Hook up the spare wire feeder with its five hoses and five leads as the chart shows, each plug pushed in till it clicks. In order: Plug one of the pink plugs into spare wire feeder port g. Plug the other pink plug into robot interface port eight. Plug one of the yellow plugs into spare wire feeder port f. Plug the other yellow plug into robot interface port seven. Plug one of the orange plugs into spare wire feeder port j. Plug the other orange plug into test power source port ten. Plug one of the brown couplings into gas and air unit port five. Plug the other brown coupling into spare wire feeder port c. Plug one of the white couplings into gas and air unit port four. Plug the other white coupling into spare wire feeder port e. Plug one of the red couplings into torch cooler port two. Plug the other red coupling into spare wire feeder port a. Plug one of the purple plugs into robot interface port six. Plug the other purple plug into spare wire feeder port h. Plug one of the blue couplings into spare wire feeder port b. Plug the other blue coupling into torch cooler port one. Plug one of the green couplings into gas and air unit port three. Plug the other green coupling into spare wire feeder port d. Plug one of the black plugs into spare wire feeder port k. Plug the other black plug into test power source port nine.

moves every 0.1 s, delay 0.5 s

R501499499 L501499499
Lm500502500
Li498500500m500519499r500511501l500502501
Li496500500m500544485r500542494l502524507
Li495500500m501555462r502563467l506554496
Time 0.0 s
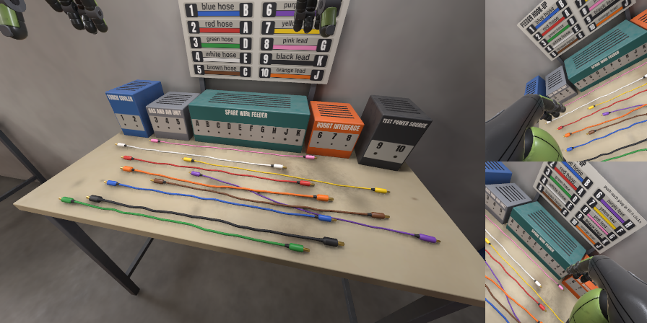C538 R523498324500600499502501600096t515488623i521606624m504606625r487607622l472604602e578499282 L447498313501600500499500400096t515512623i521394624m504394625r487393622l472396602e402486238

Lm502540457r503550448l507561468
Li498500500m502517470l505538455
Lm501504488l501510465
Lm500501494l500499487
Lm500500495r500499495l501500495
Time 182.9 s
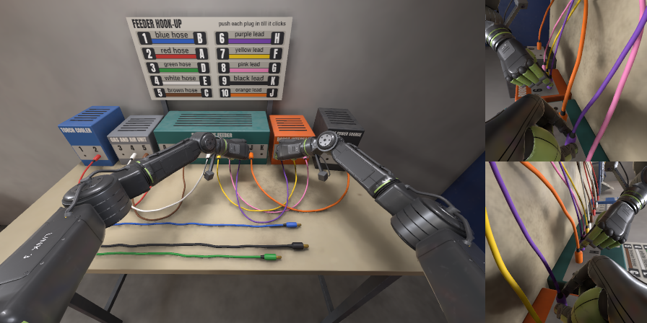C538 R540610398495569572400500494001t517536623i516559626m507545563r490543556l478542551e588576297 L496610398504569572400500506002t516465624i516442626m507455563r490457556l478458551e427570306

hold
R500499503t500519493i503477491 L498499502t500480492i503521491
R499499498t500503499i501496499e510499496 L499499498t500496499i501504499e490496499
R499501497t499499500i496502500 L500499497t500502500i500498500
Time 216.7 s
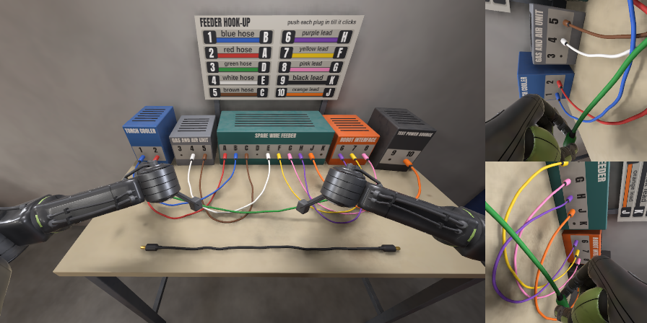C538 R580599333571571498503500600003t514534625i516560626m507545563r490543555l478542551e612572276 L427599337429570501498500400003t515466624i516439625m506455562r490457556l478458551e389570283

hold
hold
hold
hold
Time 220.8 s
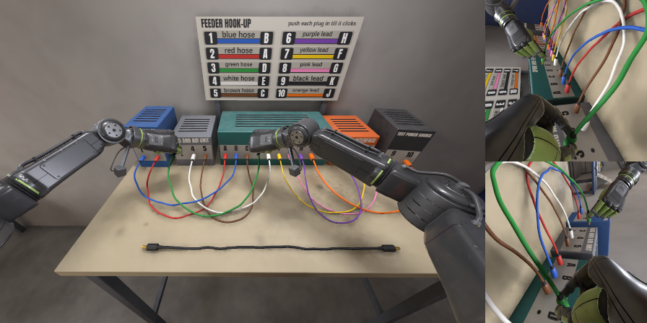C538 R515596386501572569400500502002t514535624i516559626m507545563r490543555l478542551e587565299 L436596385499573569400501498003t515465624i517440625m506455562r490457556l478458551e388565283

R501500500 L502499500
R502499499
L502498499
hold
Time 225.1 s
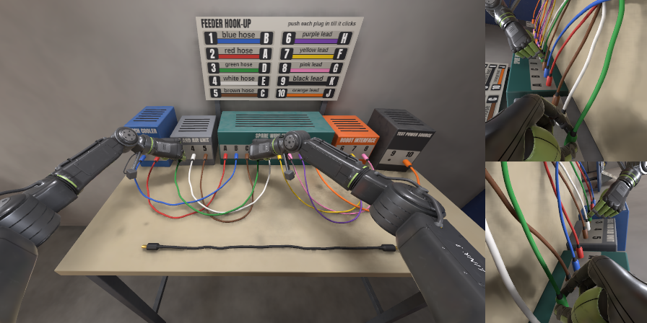C538 R516610395501574567400500502002t516535624i516559626m506545563r490543555l478542551e579572301 L434610394500575566400500499002t516464623i520440625m506455562r490457556l478458551e398570292

R503499513 L501498513
hold
L500498509t503471486
hold
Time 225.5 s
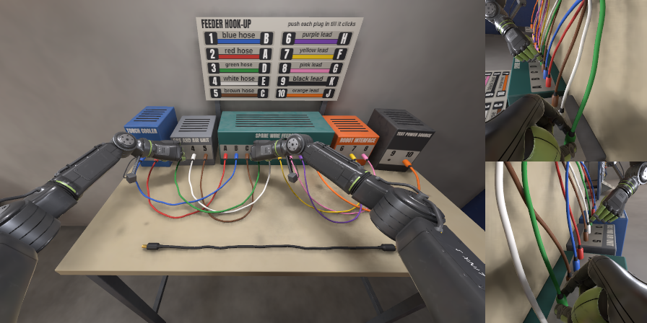C538 R517610397497569573400500495001t516535624i516559626m506545563r490543555l478542551e579574301 L434611396502569572400500504001t515464623i517440625m506455562r490457556l478458551e397573291

hold
R501499503t501525489i504473488 L501499503t501478490i502524489
R500499498t500509497i501490497e509497498 L502499498t500492497i500509497
R500499497t500499500i500501500 L503499497t500501500i499499500
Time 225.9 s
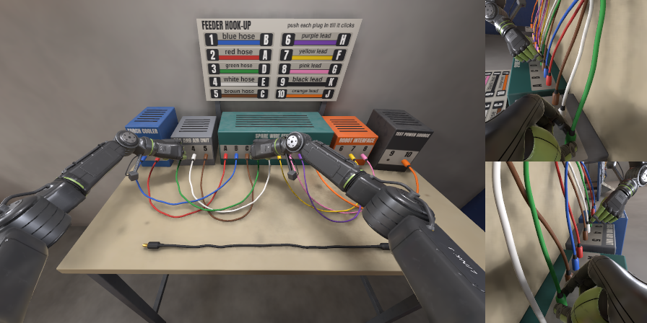C538 R516610400496569572400500494001t517536624i517560626m506545563r490543555l478542551e575574304 L434611399503569572400500504001t516463623i517439625m506455562r490457556l478458551e401572295

R500498498t501497500i500503500 L503498497t499502500i499497500
R501490496t501496500i500505500 L502489496t500504500i500495500
R501479492500501500500t499492500i499509500m500498503r500498504l501498503 L502479492t499507500i498493500m500501505r500502504l500502504e491489496
R501468483500504500500t498493500i499506500m500499507l501497505 L502469483501496500500t498508501i497496500m500502507r500501504l500501503
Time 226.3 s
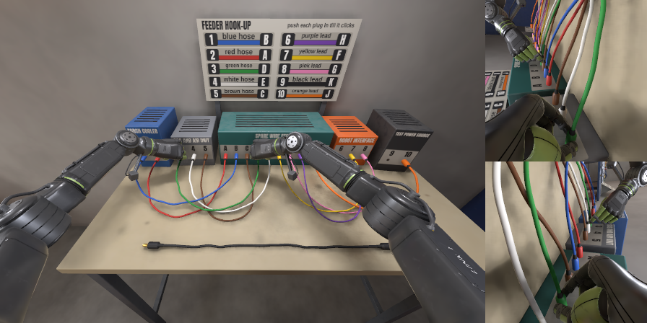C538 R516610399496569573400501495002t517535624i517560626m506545563r490543555l478542551e576574303 L434610399502569573400499504002t517463623i519439625m506455562r490457556l478458551e400572294

R501464474500508500500t498496500m500501507r500498507l500499503 L501464474500491500500t499505501m500501508r500502507l501502506
R508469467500515501500m500500503r500500504l500499505e527490490 L499470468500485500500t499502501m500500506l501500503
R516478465500520501500m500500502r500500502e527500486 L497479467500480500500i499500500m500500502r500500504l500500503
R526490468500523501500m500500502r500500502l501499504 L496490468499477499500m500500502r500500502l500500502e479488477
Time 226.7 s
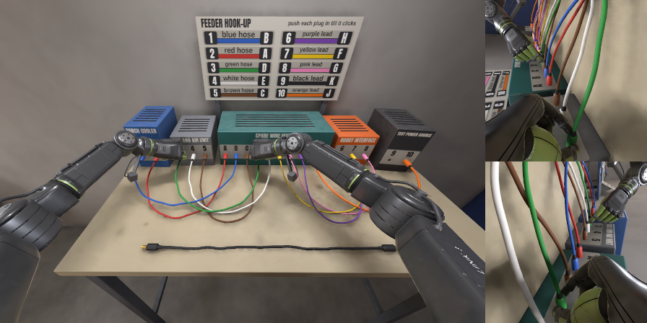C538 R516609397497568573400500495007t518531624i517563626m506545563r490543555l478542551e579573301 L435609396502569573400500504007t517468623i519436625m506455562r490457556l478458551e398572291

R531497472500525502500m500500502r500500502 L496495471499476499500m500500502r500500502e486498482
R534503474499526502500m500500502r500500502 L494500473500476499500
R535503474499525501500m500500502r500500502 L493501475500475499500m500500502r500500501l501500501
R535503474499525500500m500500502 L492502475500475499500r500500501
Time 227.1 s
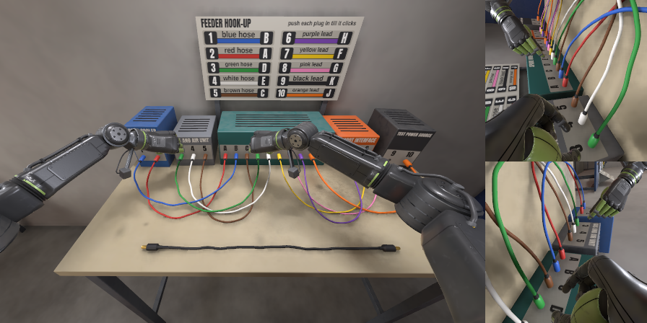C538 R517596387506568573400501507016t516525624i516569626m506544570r490541562l478540555e589566298 L434596387493568573400499491015t515475624i516432625m506457571r490460563l479460556e386564282

R535503474499525501500m500500502r500499501 L492501475500475499500
R535504474499525501500 L492502475500475499500
R535505474499526500500 L492503475500475499500
R535505474499526500500 L492503475500475500500
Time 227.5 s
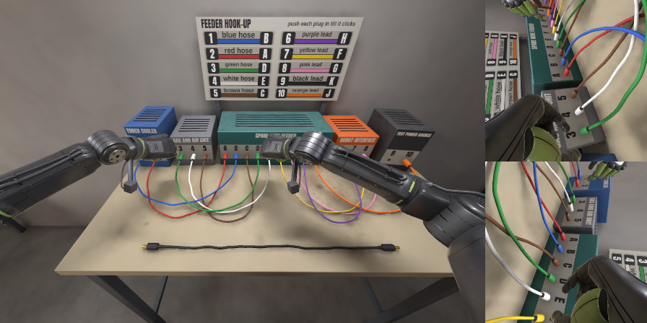C538 R530594375529569566409499541016t516525624i516569626m506544572r490541564l479539559e599569292 L431594374470569566409500459015t515475624i515432625m506457573r490460565l478460558e378561274

R535505474499525500500e507499494 L492503475500475500500
R536505474498525500500e507495495 L492504475500475500500
R537505475498526500500e507497495 L492505475499475499500
R536506475498526501500e505501494 L491505475498475499500e510501514
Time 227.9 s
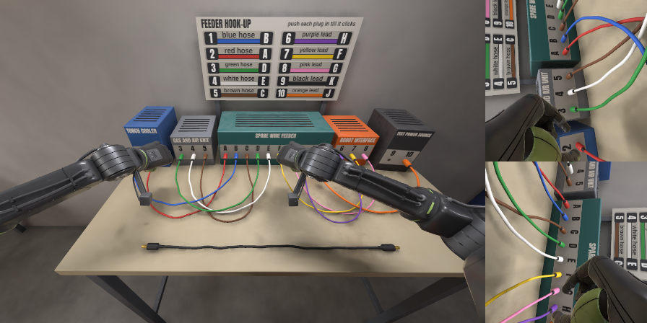C538 R546596363550570552429498571016t516525624i516569626m506543574r490540566l479539559e604572287 L427596363449570551429501429015t515475624i515432625m506457574r490460566l479460559e377564272

R535506475499525500500e506502493 L491505476499475500500e510499514
R530505479499521500500 L492504480499479500500
R522504484498515500500 L495503485499485500500
R512502490498508500500 L497501491499492500500
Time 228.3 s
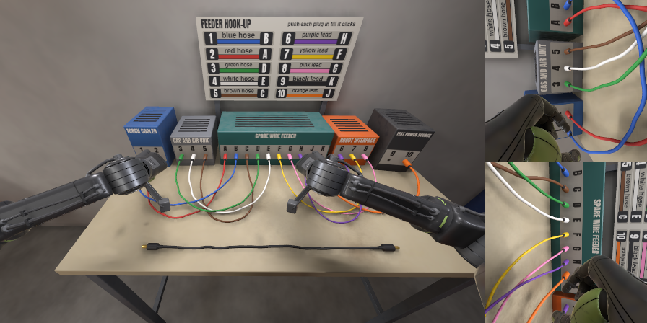C538 R561598352565570530460498592016t516525624i516569626m506543574r490540566l479539559e608572284 L422598352435570530459502409015t515475624i515432625m506457574r490460566l479460559e380567274

L499500496499497500500
hold
hold
hold
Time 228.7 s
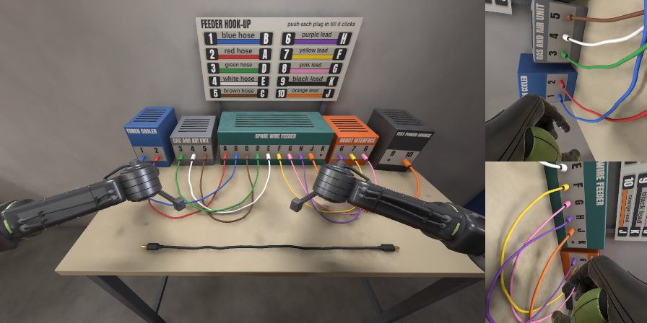C538 R576600341570571506493498600016t516525624i516569626m506543574r490540566l479539559e610572280 L418600342430571507492502400015t515475624i515432625m506457574r490460566l479460559e383567278

hold
hold
hold
hold
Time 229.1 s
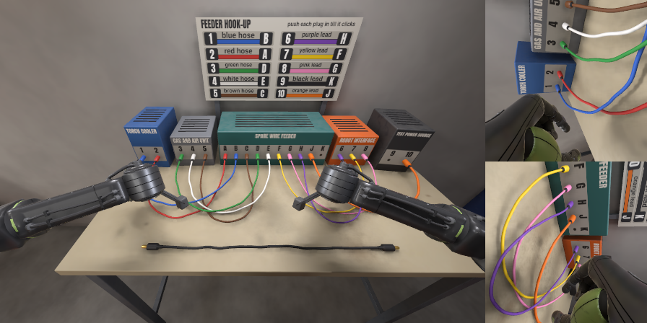C538 R579601338570571500500500600016t516525624i516569626m506543574r490540566l479539559e611573280 L417600339429571501500501400015t515475624i515432625m506457574r490460566l479460559e384568279

B497498500
B489492500
L500499498 B476483500
B464475500
B457470499
B454468499
B457469499
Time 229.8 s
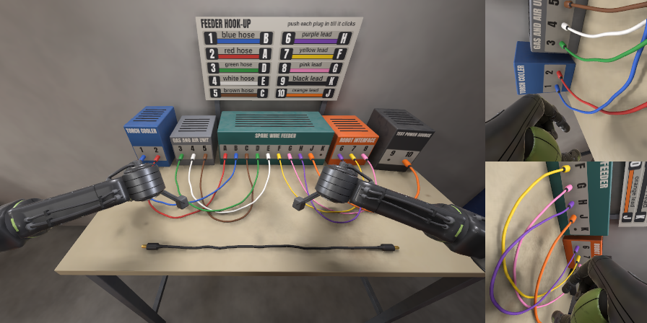C538 R579601338571571500500500600016t516525624i516569626m506543574r490540566l479539559e611573279 L417601339430571500500500400015t515475624i515432625m506457574r490460566l479460559e384568279

B465475500
B476483500
B489492500
hold
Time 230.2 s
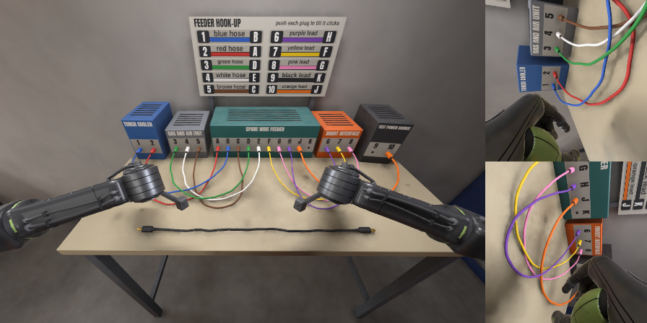C538 R579600337571571500501500600016t516525624i516569626m506543574r490540566l479539559e610572282 L417600339429571501500501400015t515475624i515432625m506457574r490460566l479460559e382568282

hold
hold
hold
hold
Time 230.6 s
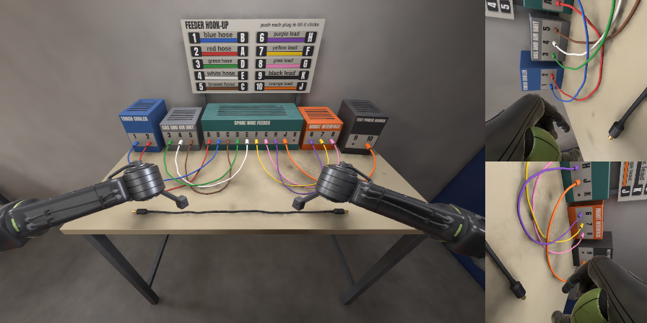C538 R578601339570571500500500600016t516525624i516569626m506543574r490540566l479539559e609573282 L416600340429571501500501400015t515475624i515432625m506457574r490460566l479460559e382568282

hold
hold
hold
L500499500
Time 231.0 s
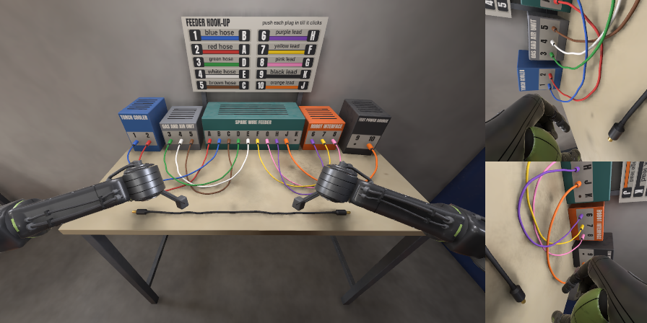C538 R579601338571571500500500600016t516525624i516569626m506543574r490540566l479539559e612573279 L417601339430571500500500400015t515475624i515432625m506457574r490460566l479460559e384568278

R500500499 L500500499
R500510499 L500510499
R500522499 L500523499
R499534500 L500535500
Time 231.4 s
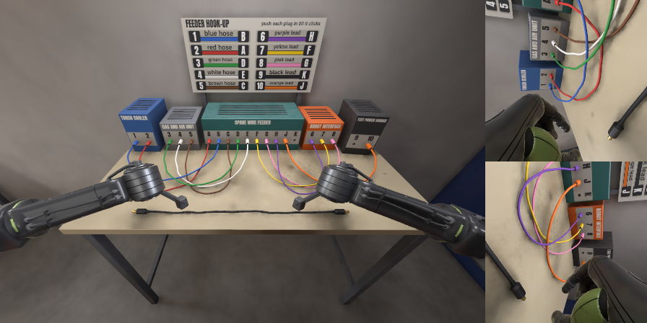C538 R579601338570571500500500600016t516525624i516569626m506543574r490540566l479539559e611573280 L417601340429571501500500400015t515475624i515432625m506457574r490460566l479460559e383568279

R499541501 L499541501
R499538500 L499540500
R500531499 L500532499
R500519499 L500519499
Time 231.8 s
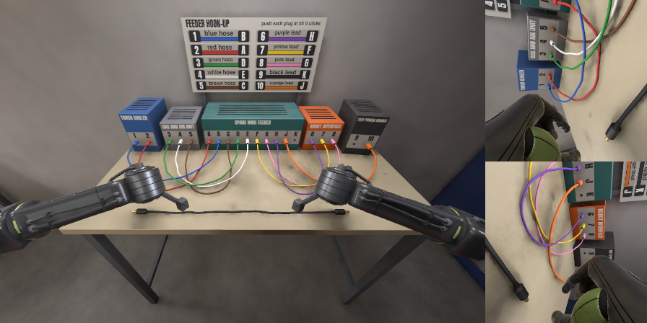C538 R579604338571571500500500600016t515525624i516569626m506543574r490540566l479539559e611573279 L417604340429571500500500400015t515475624i515432625m506457574r490460566l479460559e384569279

R500509499 L500508499
L501503499
hold
Ri499499499
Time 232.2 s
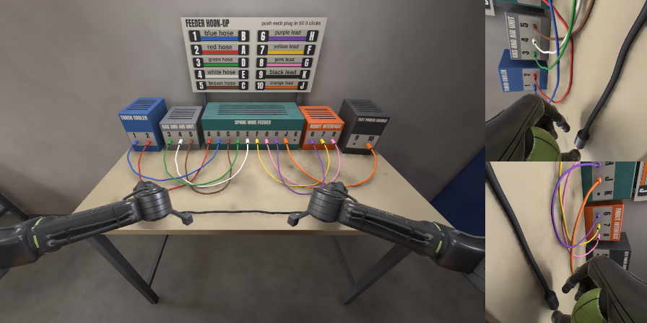C538 R578620339571571499501500600016t515525624i516569626m506543574r490540566l479539559e610580277 L417621340429571500500500400015t515475624i515432625m506457574r490460566l479460559e385576277

Lt502501500
Rt501504500i500494499 Lt502495500i500504500
R501499499i500496500 L500498499
R501497499t501504500 L500497499i500504500
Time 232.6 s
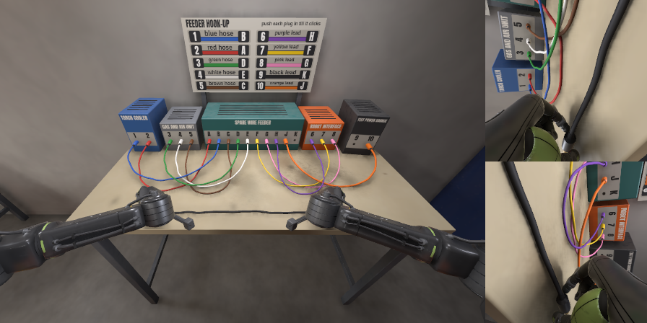C538 R578623339571571500500500600016t515525624i515569626m506543574r490540566l479539559e609583277 L417624340429571501500500400015t513474624i515432625m506457574r490460566l479460559e385578277

Rt501504500i500497500 L499496500t501495500i500505500
Rt500504500i500496500 Lt501496500e499494502
L500498499t500496500i500505500
R500498498t500499500i500501500 L500498498t501491497i502510497m500500499r500500499
R500493499t501510497i501490497m500500499r500500499l500500499e501494502 L501494498t502479492i504521492m500500497r500500497l500500498
R499487499t503522492i504479492m500500497r500500497l501500498 L501487499t504469486i506530485
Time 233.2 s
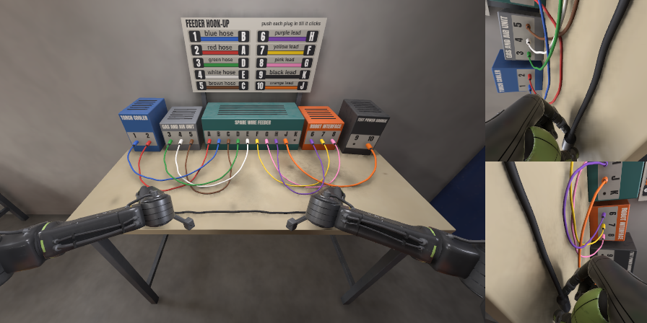C538 R578623339571571500500500600010t515529624i515565625m506543574r490540566l479539559e609582277 L417624340429571500500500400009t514470624i515435625m506457574r490460566l479460559e385578277

R497475499t504531487i506471486l501500497 L503475499m500500497r500500497l500500497
R494465499m500500497r500500497 L505464499t504469486i505530485m500500497r500500497
R493459499i505471486m500500497r500500497l501500497 L507458499m500500497l501499498
R493460499m500500497r500500497 L508459499m500500497r500500497l501499498
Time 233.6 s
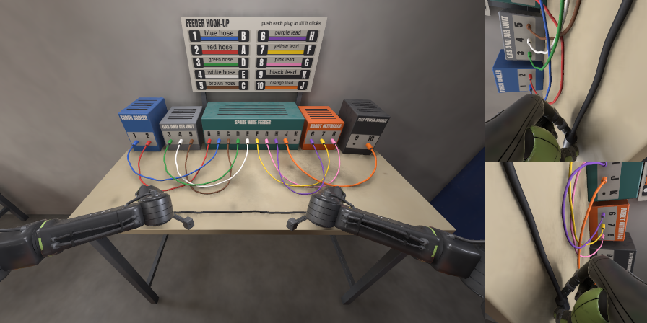C538 R578623339571571500500500600007t515531624i515563625m506543574r490540566l479539559e609582277 L417623340429571500500500400006t515468625i515438626m506457574r490460566l479460559e385576277

R494466499m500500497r500500497l500501498 L507466499
R496475499m500500497r500501497l500500498 L505475499m500500497r500499497l500500498
R498486499 L502485499
Rm500500497r500501498l500501498 Lm500500497r500499498l500500498
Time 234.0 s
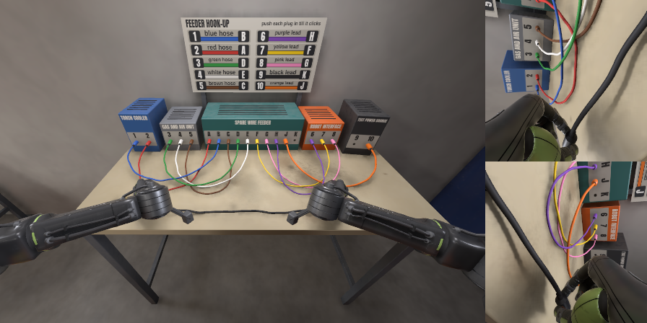C538 R577614339571571500500500600004t515533624i516561625m506544571r490540563l479539557e610579279 L418614340429571501500501400004t515467624i516439625m506457570r490460562l479460556e385573279

R500498499
hold
Rm500501498r500501499l500501499 Lm500499498r499499499l500499499
hold
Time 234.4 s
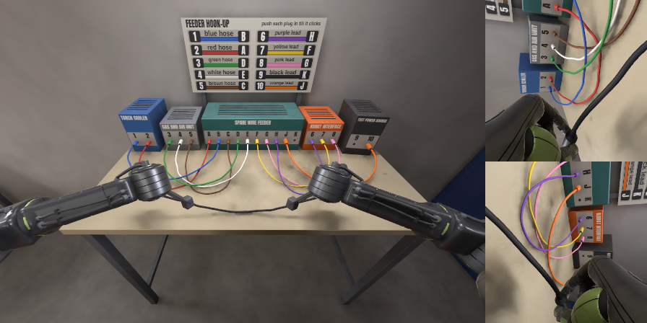C538 R575600339570571500500500600004t515533624i516561625m506544567r490540559l479539554e608574282 L421600340429571501499500400004t515466624i516439625m507457567r490459559l479459554e386569282

hold
Rr499501499l500501499
hold
hold
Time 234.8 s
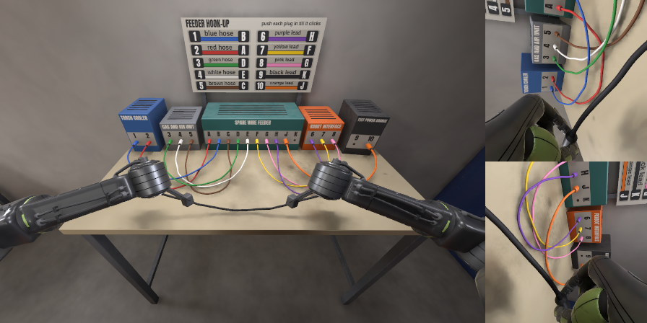C538 R574599339571571500500500600004t515533624i516561625m507544565r490541557l478540552e608574283 L421599340429571501500500400004t515466624i516439625m507456564r490459557l479459552e386569282

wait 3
B504497500
B512489500
B523480500
B532471501
B540464501
B545460501
B546459501
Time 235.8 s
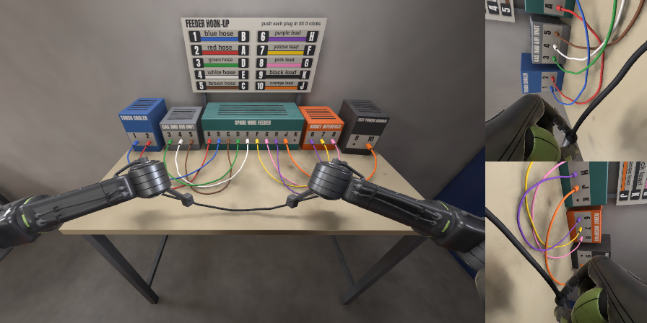C538 R575598339571571500500500600004t515533624i516561625m507545563r490542556l478542551e608574283 L421599340429571501500501400004t515466624i516439625m507455563r490458557l478458551e387569283

B544461501
Rt505530487i505472487r500501500 L498498496500500500500 B541464500
B534470500
B524479500
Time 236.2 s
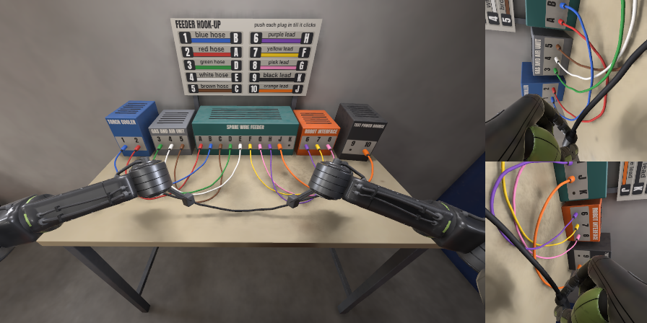C538 R575599339571571500500500600004t515533624i516561625m507545563r490542556l478542551e609574283 L421599341429571501499501400004t515466624i516439625m507455563r490458557l478458551e388569283

B514488500
L496499496
hold
hold
